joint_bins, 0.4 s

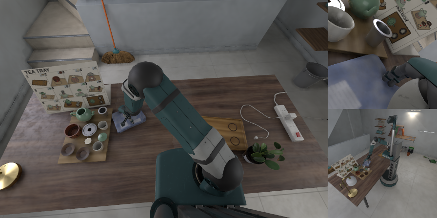R joints -47 55 107 -17 0, 423 418 24, -2 -2 -100, 68 73 -3, 96, tips 16 -13 123, 22 105 124, 5 106 125. Torso joints 663. Base. Head 0 60. Camera 5 172 848, 50 0 -87, 0 -100 0

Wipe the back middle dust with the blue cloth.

147 150 68 164 128 255 127 128 128 128 128 128 128 128 128 128 128 128 128 128 128
